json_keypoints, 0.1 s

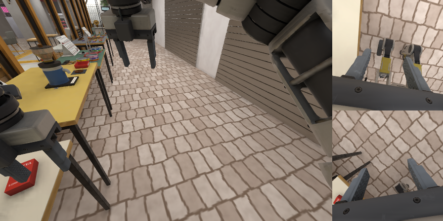R 507 -70 346, 22 -13 -97, -48 -88 0, 72. L 320 163 212, -1 0 -100, 0 -100 0, 60. Base. Head -18 37. Camera 124 -27 453, 76 -25 -60, -31 -95 0
{"right": {"points": [480.4, -54.2, 462.1, 529.5, -29.5, 346.1, 485.3, -109.7, 346.4]}, "left": {"points": [321.1, 162.5, 331.5, 320.4, 122.9, 211.4, 320.6, 202.6, 211.6]}, "base": [0.0, 0.0, 0.000], "head": [-0.314, 0.642]}

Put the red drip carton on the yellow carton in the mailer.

{"right": {"points": [478.7, -54.2, 463.0, 528.0, -29.4, 347.0, 483.8, -109.6, 347.2]}, "left": {"points": [319.6, 162.6, 332.0, 319.2, 123.0, 212.0, 319.4, 202.7, 212.1]}, "base": [18.6, 0.0, 0.000]}
